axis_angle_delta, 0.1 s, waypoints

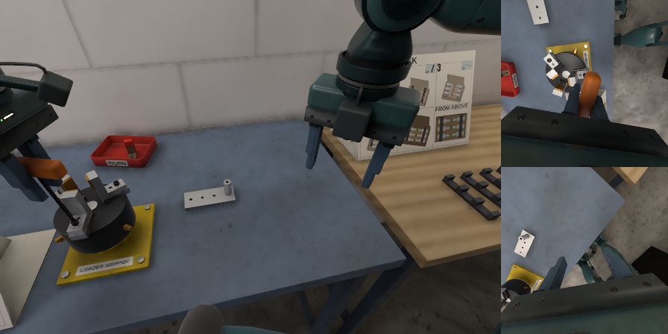R 347 -183 226, 1 -1 -100, -63 -78 0, 70. L 387 225 220, 0 0 -100, -96 30 0, 18. Base. Head -10 41. Camera 112 -14 457, 74 -13 -66, -17 -99 0

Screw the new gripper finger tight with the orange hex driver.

right position: 0.0 0.0 -0.1; rotation: -0.29 0.49 0.82 0.1
left position: 0.0 0.0 -0.2; rotation: -0.02 -0.01 -1.00 18.4; gripper: 0.0
base: 0.0 0.0 0.0
head: 0.1 -0.1
